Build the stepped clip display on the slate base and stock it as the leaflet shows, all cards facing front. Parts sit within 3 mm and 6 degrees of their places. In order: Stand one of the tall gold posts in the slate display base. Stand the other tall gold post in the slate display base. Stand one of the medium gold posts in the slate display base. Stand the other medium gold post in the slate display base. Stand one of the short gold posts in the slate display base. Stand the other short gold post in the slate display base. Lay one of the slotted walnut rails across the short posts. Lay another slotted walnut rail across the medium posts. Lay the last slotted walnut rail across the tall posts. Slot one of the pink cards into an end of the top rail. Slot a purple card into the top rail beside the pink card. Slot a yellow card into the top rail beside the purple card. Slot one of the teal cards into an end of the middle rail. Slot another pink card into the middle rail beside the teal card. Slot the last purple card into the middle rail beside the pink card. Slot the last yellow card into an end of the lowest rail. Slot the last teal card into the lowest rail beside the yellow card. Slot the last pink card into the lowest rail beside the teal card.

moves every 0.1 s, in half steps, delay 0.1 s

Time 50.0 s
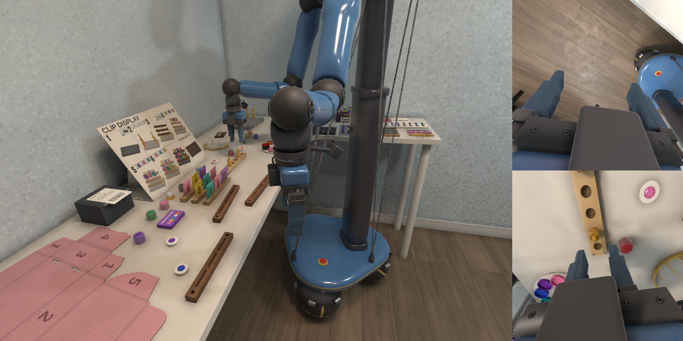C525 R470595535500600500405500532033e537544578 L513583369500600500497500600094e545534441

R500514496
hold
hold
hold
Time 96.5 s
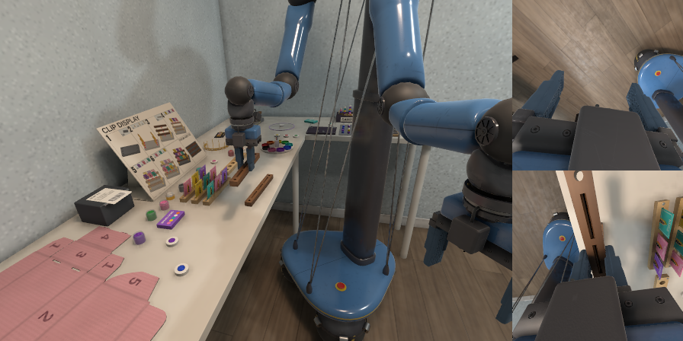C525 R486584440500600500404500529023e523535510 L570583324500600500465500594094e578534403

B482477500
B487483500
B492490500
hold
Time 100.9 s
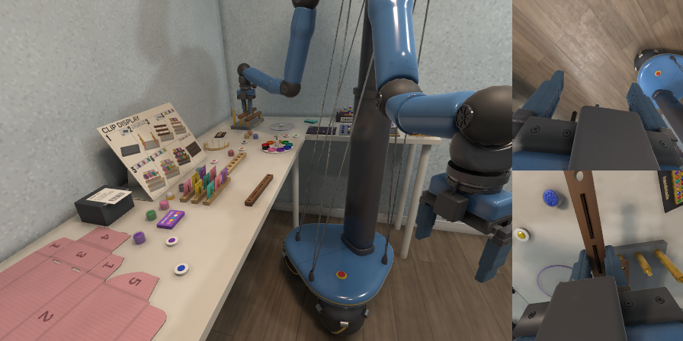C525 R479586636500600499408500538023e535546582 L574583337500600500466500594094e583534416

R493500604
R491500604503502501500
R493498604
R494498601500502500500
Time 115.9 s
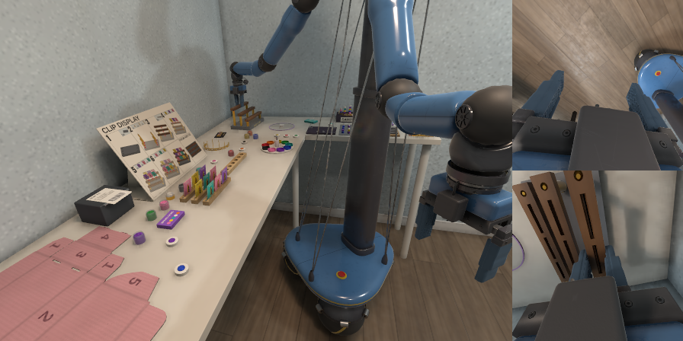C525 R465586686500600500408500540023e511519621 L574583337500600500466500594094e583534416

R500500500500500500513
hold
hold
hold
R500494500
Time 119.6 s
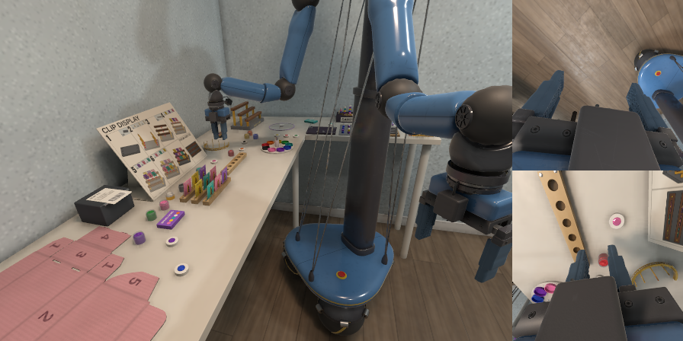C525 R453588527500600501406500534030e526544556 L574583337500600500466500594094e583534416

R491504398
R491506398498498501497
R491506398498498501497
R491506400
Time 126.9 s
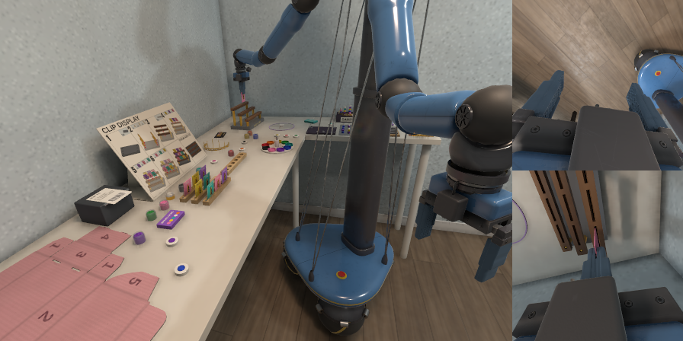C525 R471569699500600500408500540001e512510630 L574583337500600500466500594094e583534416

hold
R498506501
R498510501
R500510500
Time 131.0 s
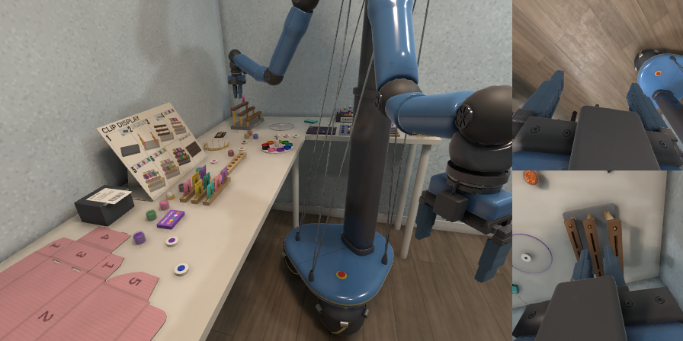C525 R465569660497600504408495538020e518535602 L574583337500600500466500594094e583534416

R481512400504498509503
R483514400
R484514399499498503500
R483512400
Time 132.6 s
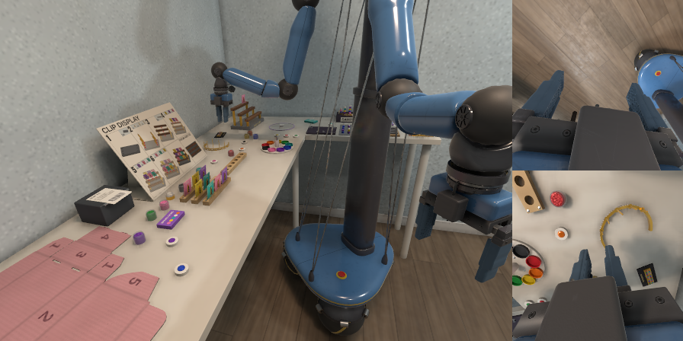C525 R451580570495600501406495535026e530546567 L574583337500600500466500594094e583534416

R487512400498498490500
R485512401
R484512399
R484512399499498498500
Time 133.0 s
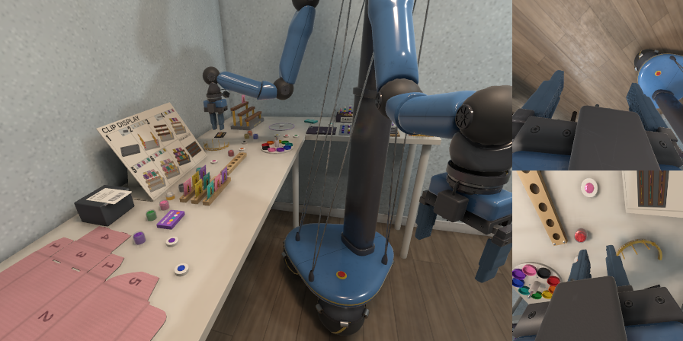C525 R448583547500600500406500534026e525544562 L574583337500600500466500594094e583534416

R483510400
R483510401
R485512401
R484512399498498501500
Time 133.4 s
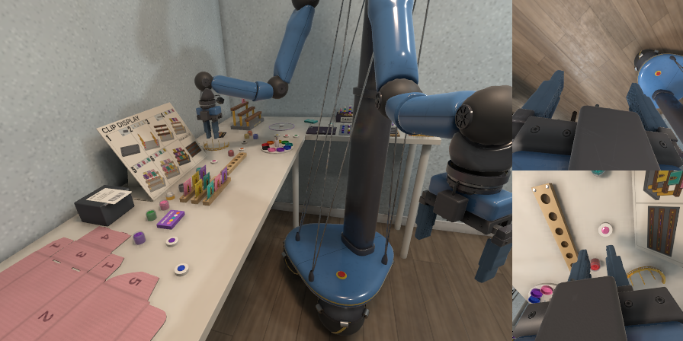C525 R445586525501600501406501533026e518541553 L574583337500600500466500594094e583534416

R484510399
R483510400
R483512401499498503503
R485514405
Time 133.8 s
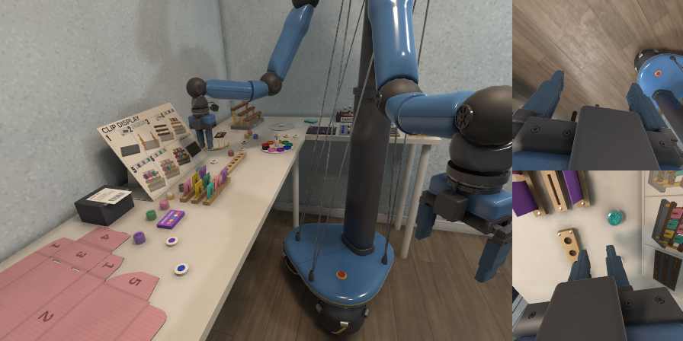C525 R441589502501600500405501532026e510535542 L574583337500600500466500594094e583534416

R486518413
R490526440
R495532470
R499522492
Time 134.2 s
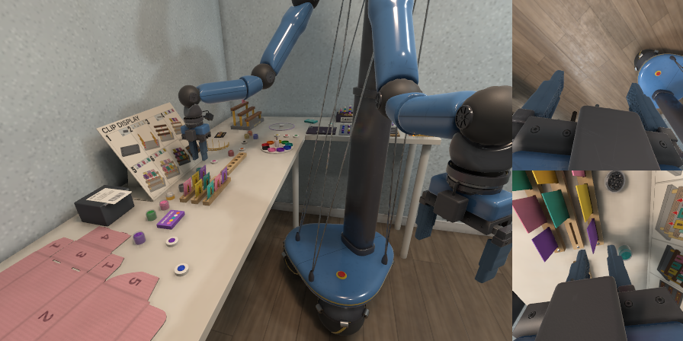C525 R439594484500600500405500532029e503526531 L574583337500600500466500594094e583534416

hold
hold
hold
R500514500
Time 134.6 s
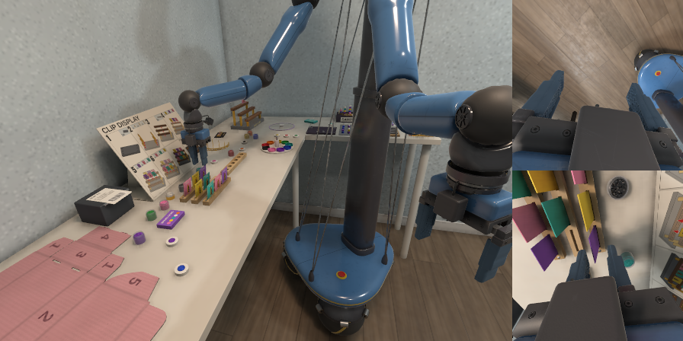C525 R439596483500600500405500532029e502525530 L574583337500600500466500594094e583534416

R500528500
R500528500
R500520500
R500510500
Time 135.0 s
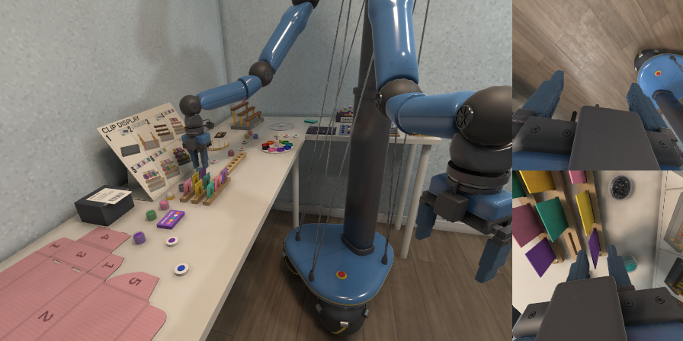C525 R439601483500600500405500532029e501524529 L574583337500600500466500594094e583534416

hold
R501500502
R501500502499500498471
hold
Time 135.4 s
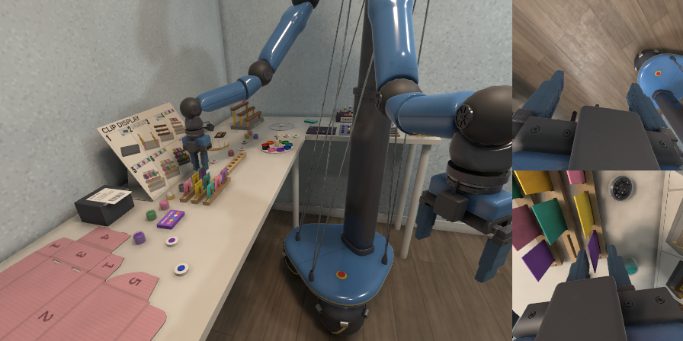C525 R439602483500600500405500532029e501524529 L574583337500600500466500594094e583534416

hold
hold
R500500500
hold
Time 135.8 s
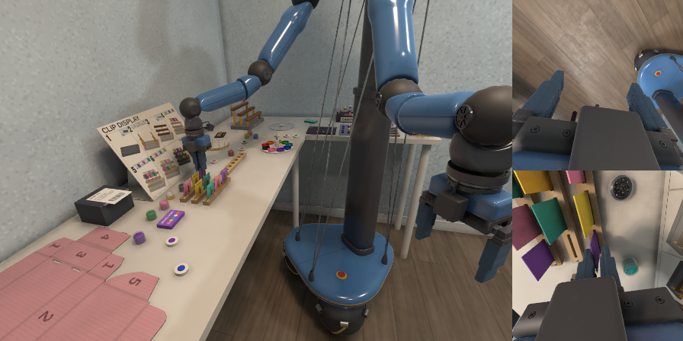C525 R439602483500600500405501532005e501524529 L574583337500600500466500594094e583534416

hold
hold
R501468502
R503438507
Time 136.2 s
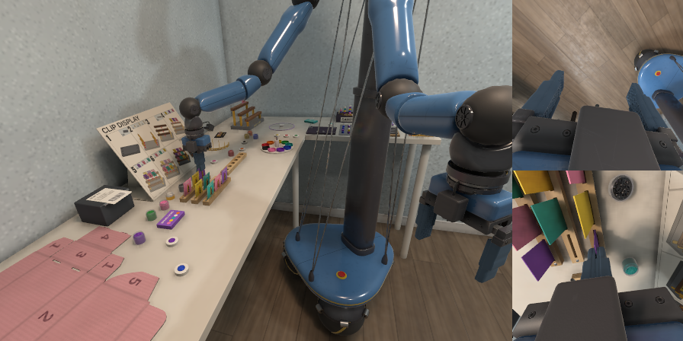C525 R439602483501600500405501532001e500523529 L574583337500600500466500594094e583534416

R509424529
R516422554
R524430572
R526442584500502500500
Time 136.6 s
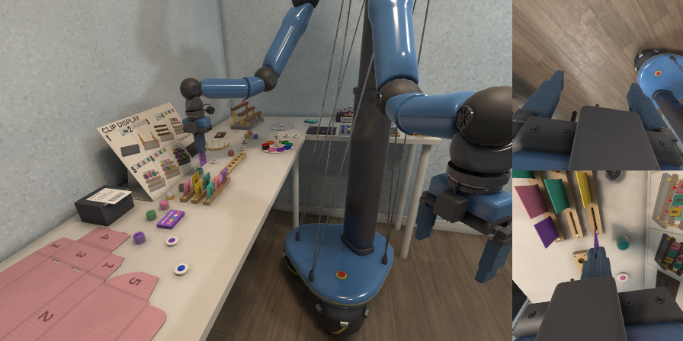C525 R441585491500600499405500532001e506530535 L574583337500600500466500594094e583534416

R526450591500502504500
R525456591497502510500
R523464594495502510500
R523472598496500512500
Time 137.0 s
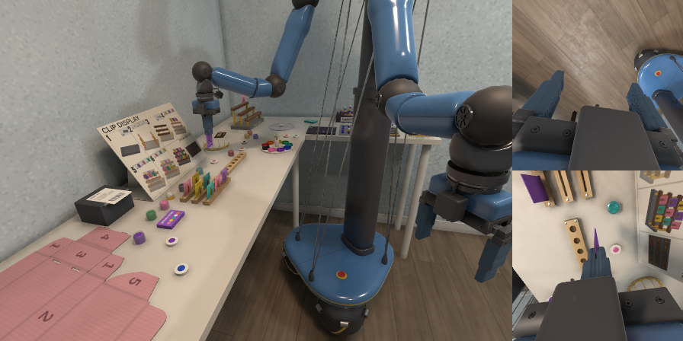C525 R446575510495600497406496533001e515539547 L574583337500600500466500594094e583534416

R523484603497500514500
R523492603498502511500
R523496603500502506500
R521500605504502505500
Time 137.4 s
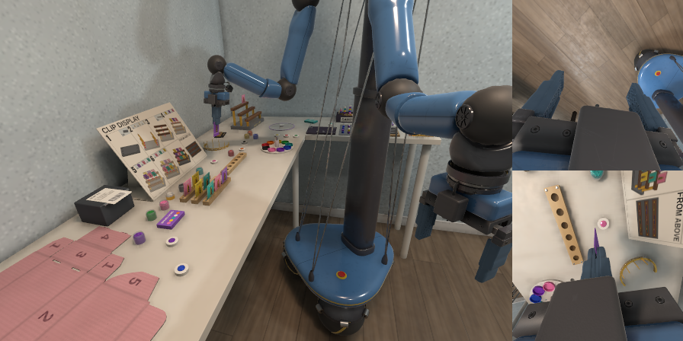C525 R451571533486599494407489534001e528545558 L574583337500600500466500594094e583534416

R519500604505502507500
R517500605506502510500
R517500605505502509500
R518500607507502502500
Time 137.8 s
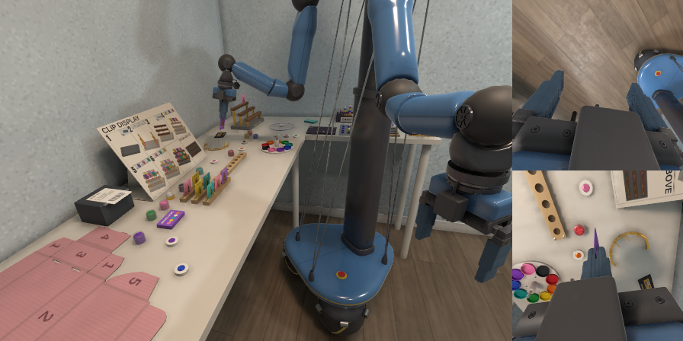C525 R455571556480598497408482535001e538548565 L574583337500600500466500594094e583534416

R516500608508502499500
R513500606508502499500
R513502606508502499500
R516502608508502499500
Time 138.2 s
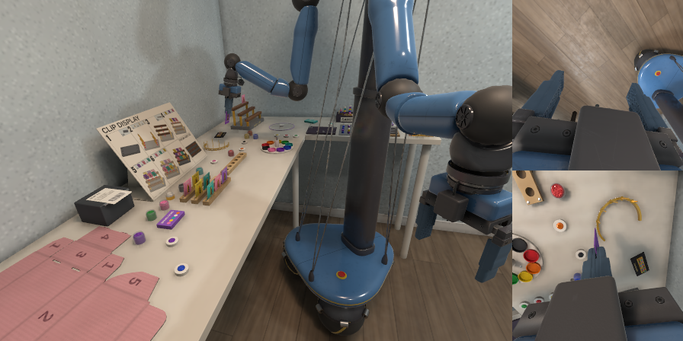C525 R459571579480598502408480535001e542548567 L574583337500600500466500594094e583534416

R516500608508502499500
R514498608507504497500
R511498607507504497500
R510498608506502498500
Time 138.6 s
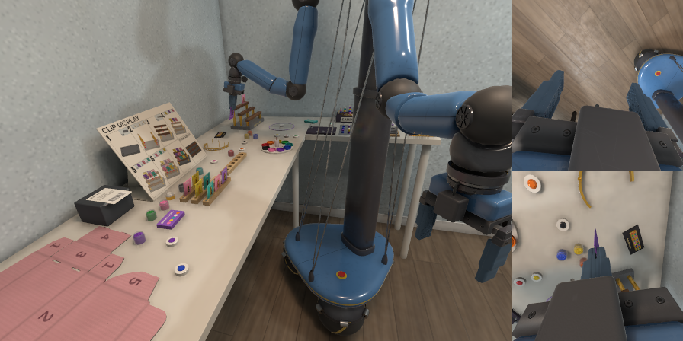C525 R462571603481598507409480536001e541548570 L574583337500600500466500594094e583534416

R510500608503502492500
R509498606500502489500
R507496607501502491500
R507496607502502495500
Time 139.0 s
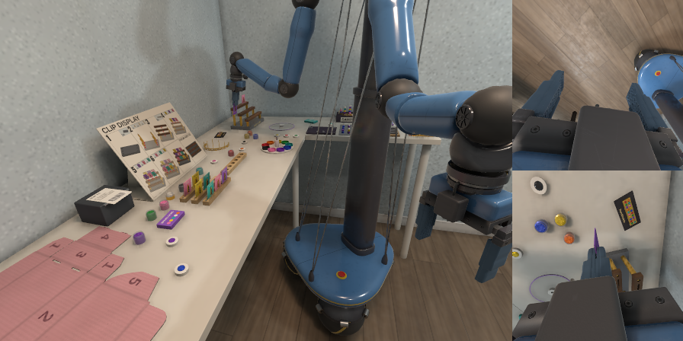C525 R464571626486599508408484537001e533546578 L574583337500600500466500594094e583534416

R506494605500502494500
R506494605496502489500
R504492604493502488500
R504492604494500490500
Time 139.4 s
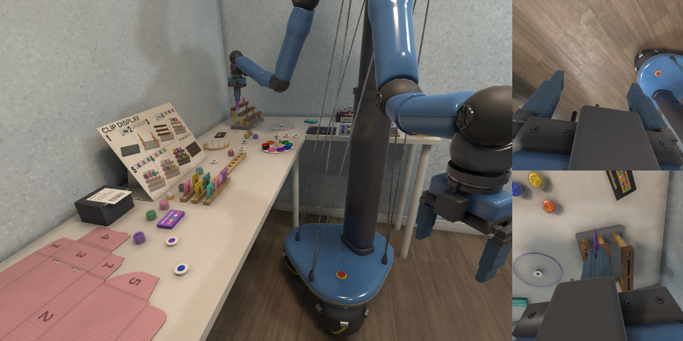C525 R465570649493600506408491538001e524541591 L574583337500600500466500594094e583534416

R503490602492500490500
R500488601493502492500
R498486601496502495500
R498488595
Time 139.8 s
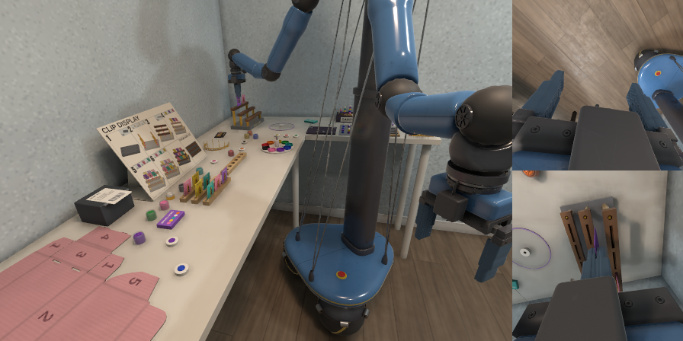C525 R466568672500600500408500539001e515530609 L574583337500600500466500594094e583534416

R497496570
R498506544
R499508520
R500502504
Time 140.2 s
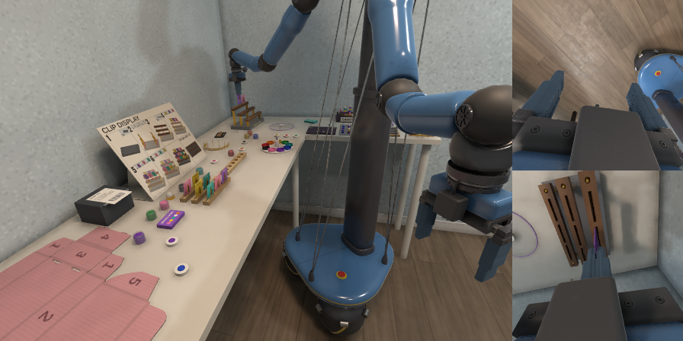C525 R465568686501600500408501539001e511519621 L574583338500600500466500594094e583534416

hold
hold
R500500500500502500500
R500504500
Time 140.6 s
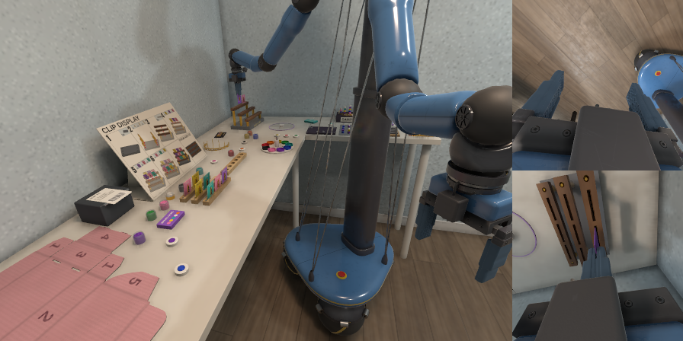C525 R465568686500600500408500540001e511519621 L574583337500600500466500594094e583534416

R501510502
R500512500501500502500
R500510500
R500510500
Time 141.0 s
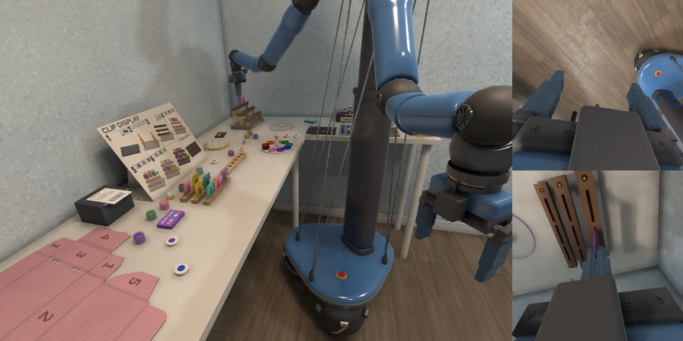C525 R465570686500600500408500540001e512519621 L574583337500600500466500594094e583534416

R500512500
R500510500
R500510500500500500510
R500506500500500500507
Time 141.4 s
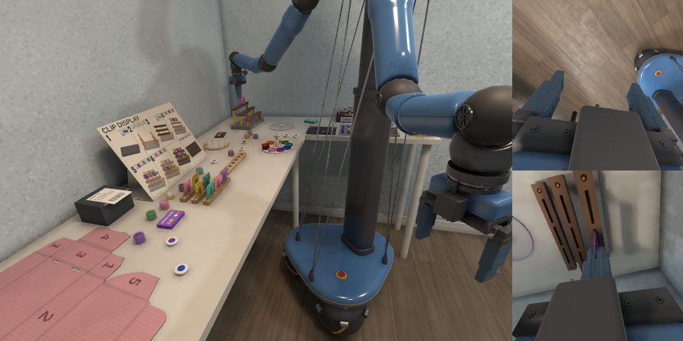C525 R465572686500600500408500540001e512519621 L574583337500600500466500594094e583534416

R500502500
hold
hold
hold
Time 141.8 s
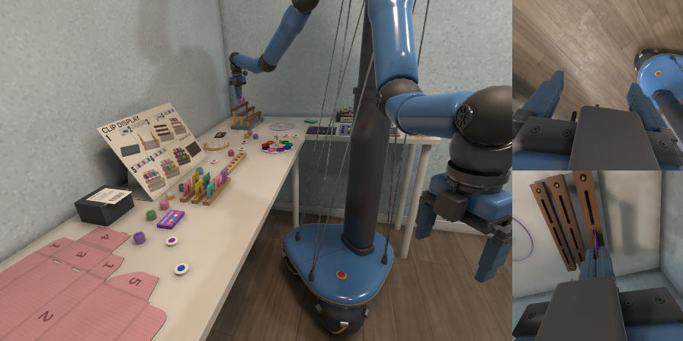C525 R465573686500600500408500540005e512519621 L574583337500600500466500594094e583534416

R496500501
R491500505
R491498505
R494498502
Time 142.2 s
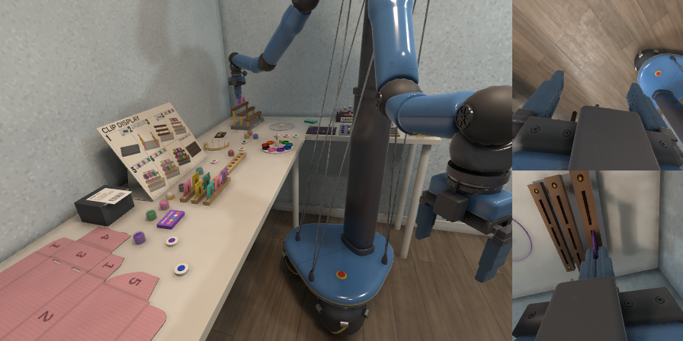C525 R464573686500600500408500540005e511518621 L574583337500600500466500594094e583534416

hold
hold
R504500499
R507500497
R509500496
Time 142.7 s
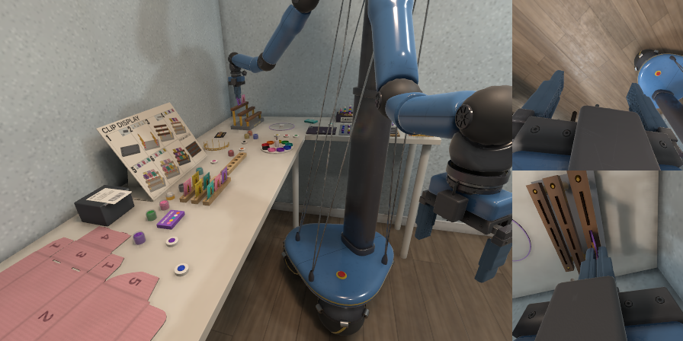C525 R464573686500600500408500540005e511518622 L574583337500600500466500594094e583534416

R507500497
R506498498
hold
R502500499
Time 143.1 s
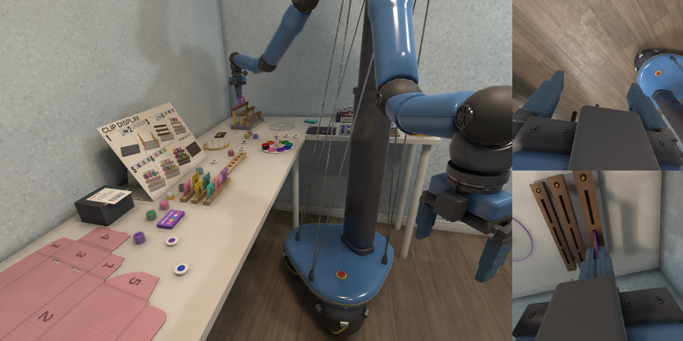C525 R465573686500600500408499540005e512519621 L574583337500600500466500594094e583534416

R500498500498500501523
R500482500
R498470501
R499494503
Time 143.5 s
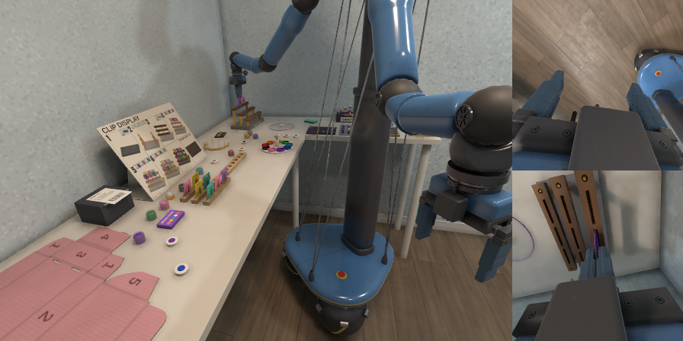C525 R465571686499600499408500540005e512519621 L574583337500600500466500594094e583534416

R500524500
R500522500
R500508500
R500500500
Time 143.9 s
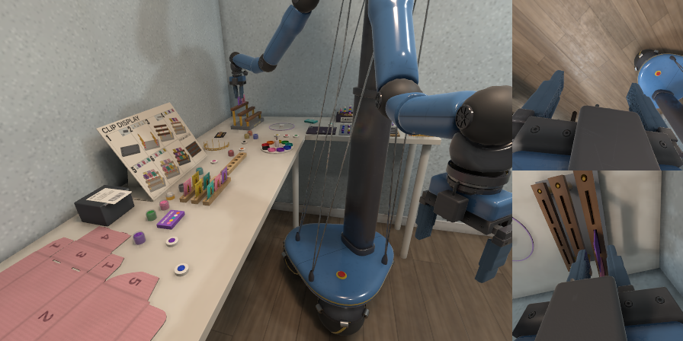C525 R465573686499600499408500540028e512519621 L574583337500600500466500594094e583534416

hold
hold
hold
B502501500
B509504500
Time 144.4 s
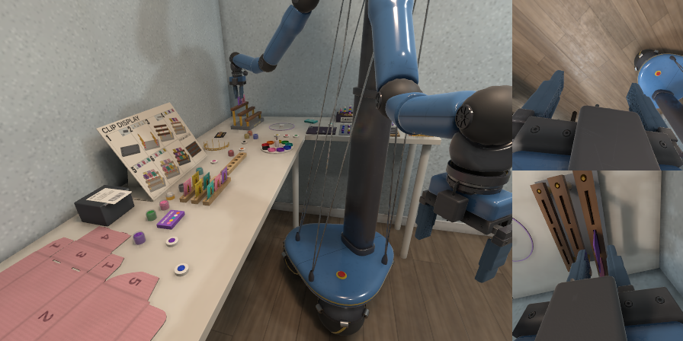C525 R465573686499600500408500540028e512519621 L574583337500600500466500594094e583534416

B518509500
B526513500
B530515500
B531515500
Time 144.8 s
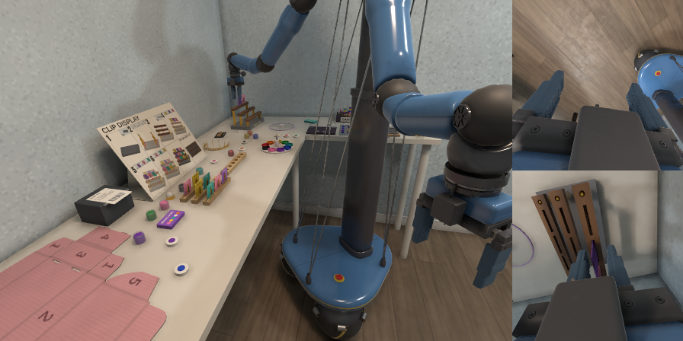C525 R461573681499600499408499540028e507519616 L570582333500600500466500594094e578534411

B527513500
B520509500
B510505500
hold
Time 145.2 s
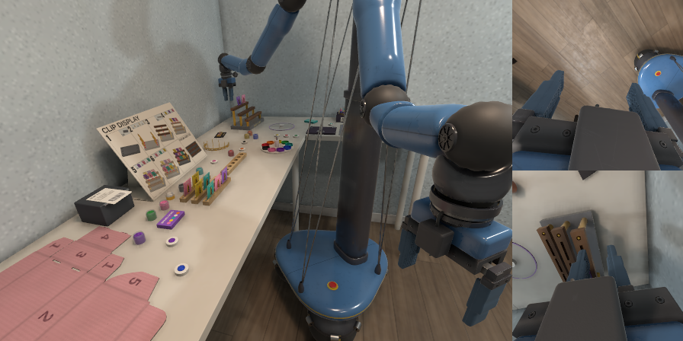C525 R450573670500600500408500540028e497519606 L559584321500600501466500594094e568534401

hold
R505500502500500500500
hold
hold
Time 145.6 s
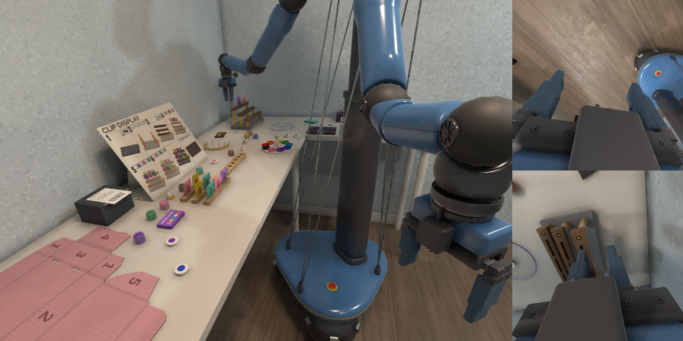C525 R451573671499600500408500540028e497519606 L560583322500600500466500594094e568534401

hold
hold
hold
hold
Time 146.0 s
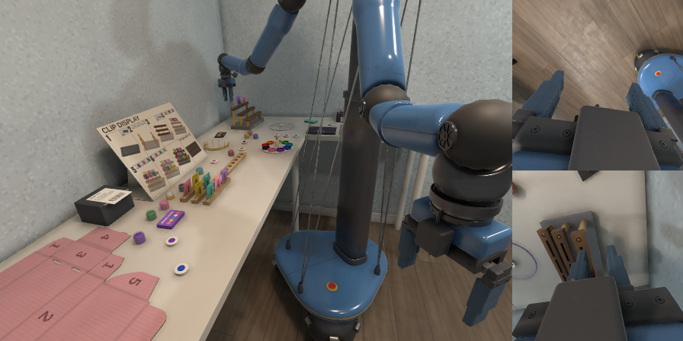C525 R450573670500600500408500540028e497519605 L559583322500600500466500594094e568534401

hold
R498502467
R493506432
R491510409500498500500
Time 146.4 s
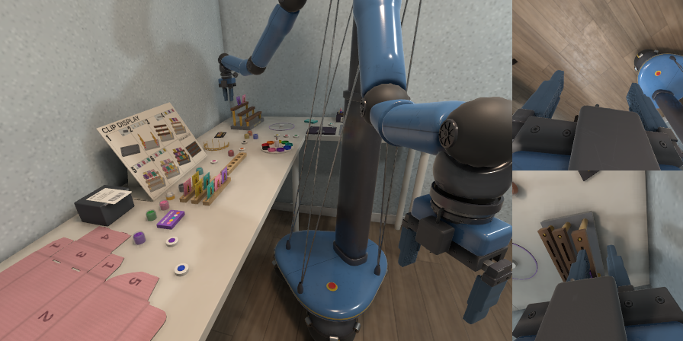C525 R450573668500600500408500540028e498521603 L559583322500600500466500594094e568534401

R491510398
R491512394500498500500
R491512394
R491512394
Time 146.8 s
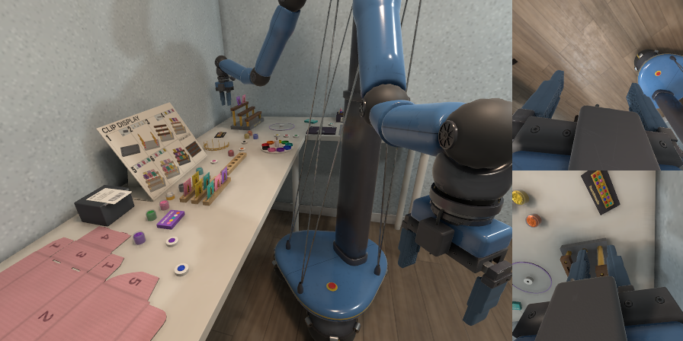C525 R448575646499600500408499539028e502533588 L559583322500600500466500594094e568534401

R491512394
R491512394497498499500
R491510394
R489510395500498500500
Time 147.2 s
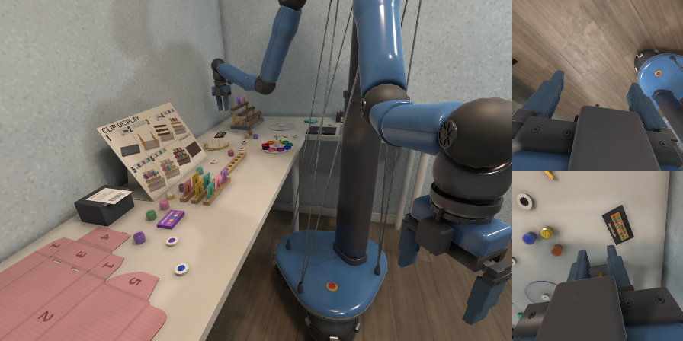C525 R447578622500600500408500538028e507541574 L559583322500600500466500594094e568534401

R490512397
R492512396498498501500
R491512394
R491510394
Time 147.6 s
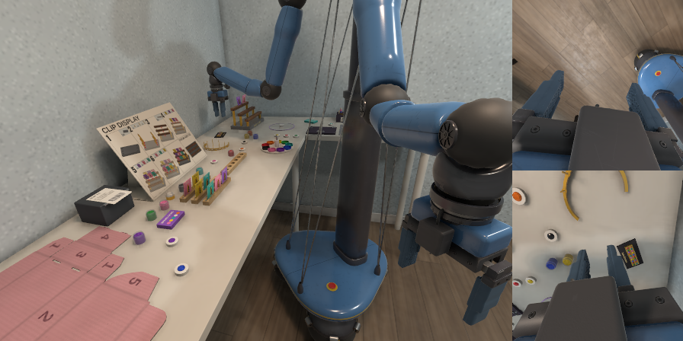C525 R445581599500600501407500537028e513545563 L559583322500600500466500594094e568534401

R489510395
R489512395500498500500
R491512394
R492510396498498501500
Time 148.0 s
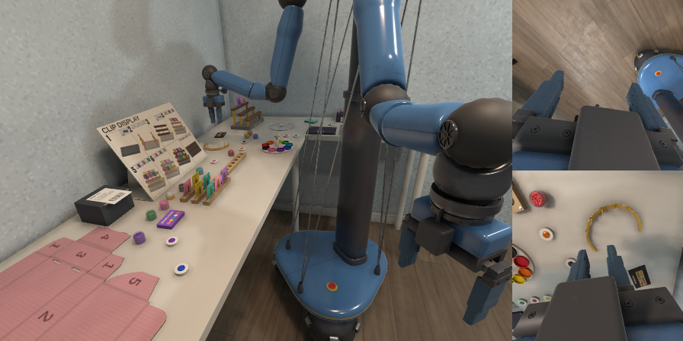C525 R443583575500600501407499536028e517546556 L559583322500600500466500594094e568534401

R490510397
R489512395
R489512395497498499500
R489510395
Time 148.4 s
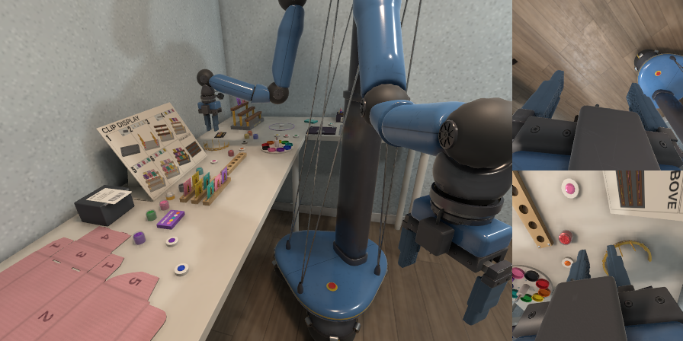C525 R441586552499600501406499535028e519547551 L559583322500600500466500594094e568534401

R489510395
R489510395498498501500
R489510393
R489510395500498500500
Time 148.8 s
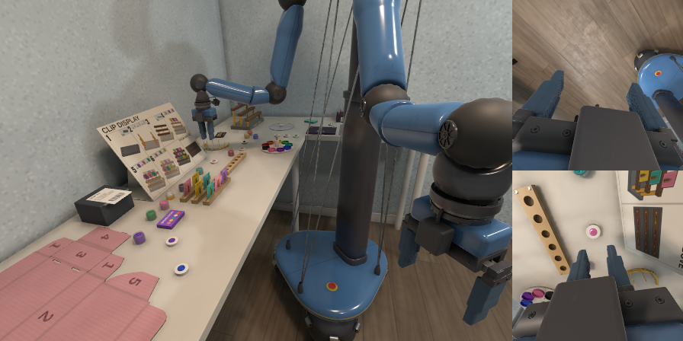C525 R439588528500600500406500534028e515546546 L559583322500600500466500594094e568534401

R489510395
R489510393
R489510393498498501500
R489510395
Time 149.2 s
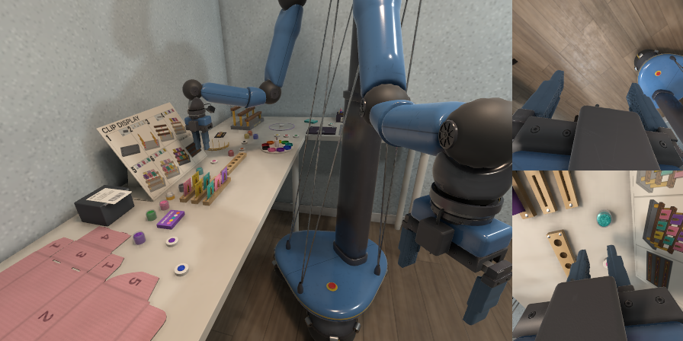C525 R437591504500600501406500533028e508543538 L559583322500600500466500594094e568534401

R490510397
R490510397498498501500
R490510403
R493514427
